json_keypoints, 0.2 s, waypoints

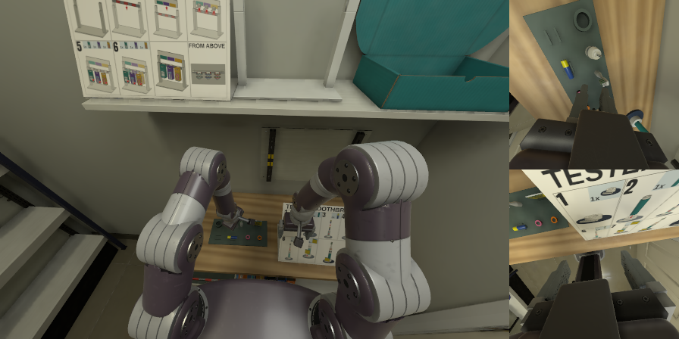R 325 -132 1094, 0 0 -100, 0 -100 0, 94. L 426 110 979, 29 -6 -95, 85 -44 29, 24. Base. Camera 24 4 1736, 71 4 -70, 5 -100 0
{"right": {"points": [325.0, -131.7, 1213.8, 324.7, -74.7, 1093.7, 324.7, -188.7, 1093.8]}, "left": {"points": [390.8, 117.6, 1094.0, 444.2, 100.2, 985.7, 406.8, 119.4, 973.1]}, "base": [0.0, 0.0, 0.000]}

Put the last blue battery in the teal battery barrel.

{"right": {"points": [324.9, -131.6, 1213.8, 324.7, -74.7, 1093.8, 324.7, -188.7, 1093.9]}, "left": {"points": [392.0, 136.7, 1092.5, 432.5, 128.7, 977.7, 390.5, 139.2, 970.5]}}
